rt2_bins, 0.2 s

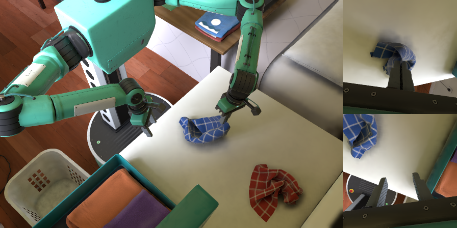R 458 -194 974, 17 11 -98, 52 -86 -1, 49. L 620 29 929, -14 -25 -96, -18 -94 27, 2. Base. Camera 1048 -603 2059, -43 38 -82, 73 69 -7

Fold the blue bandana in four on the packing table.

0 124 134 126 123 133 109 141 146 125 110 134 133 137 255 128 128 128
